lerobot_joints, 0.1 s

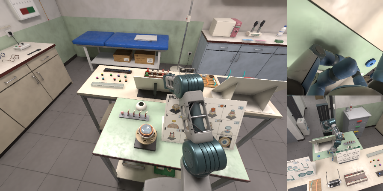R joints 2 -21 48 83 39 49 86, 668 -18 25, 2 -43 -90, -13 -90 42, 17, tips 0 15 139, 126 0 136, 0 50 158, 24 0 99. Torso joints 576. Base. Camera 21 176 733, 71 12 -69, 17 -99 0
{"j1.pos": 2.1, "j2.pos": -21.0, "j3.pos": 48.5, "j4.pos": 83.4, "j5.pos": 38.5, "j6.pos": 48.7, "j7.pos": 86.5, "grip.pos": 10, "thumb_x.pos": 0.0, "thumb_y.pos": 14.5, "thumb_z.pos": 138.9, "index_x.pos": 126.2, "index_y.pos": 0.0, "index_z.pos": 135.6, "middle_x.pos": 0.0, "middle_y.pos": 50.1, "middle_z.pos": 158.0, "ring_x.pos": 23.7, "ring_y.pos": 0.0, "ring_z.pos": 98.7, "t1.pos": 576.5, "forward.pos": 0.0, "left.pos": 0.0, "turn_left.pos": 0.0}

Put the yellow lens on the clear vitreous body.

{"j1.pos": -1.1, "j2.pos": -22.7, "j3.pos": 45.3, "j4.pos": 84.7, "j5.pos": 40.7, "j6.pos": 53.7, "j7.pos": 82.9, "grip.pos": 1, "thumb_x.pos": 0.0, "thumb_y.pos": 15.1, "thumb_z.pos": 138.4, "index_x.pos": 125.9, "index_y.pos": 0.0, "index_z.pos": 136.1, "middle_x.pos": 0.0, "middle_y.pos": 43.3, "middle_z.pos": 157.0, "ring_x.pos": 23.6, "ring_y.pos": 0.0, "ring_z.pos": 98.7, "t1.pos": 576.4, "forward.pos": 0.0, "left.pos": 0.0, "turn_left.pos": 0.0}
